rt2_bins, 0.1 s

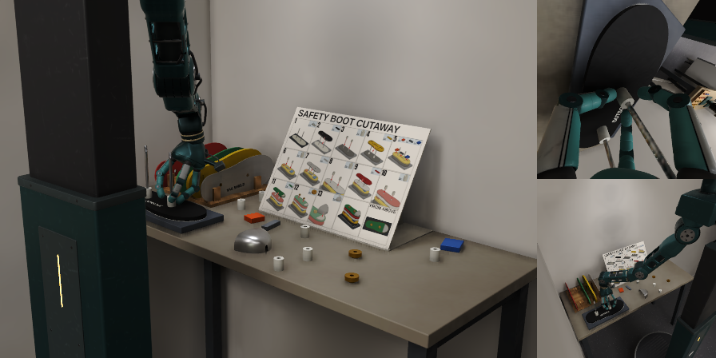R 357 303 116, -50 8 -86, -85 14 50, 37, tips 0 -26 150, 24 14 153, -23 14 153. Base. Camera -824 -1047 662, 73 63 -27, 65 -76 0

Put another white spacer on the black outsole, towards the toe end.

0 131 128 135 128 128 128 180 128 128 128 128 128 128 128 128 128 128 128 128
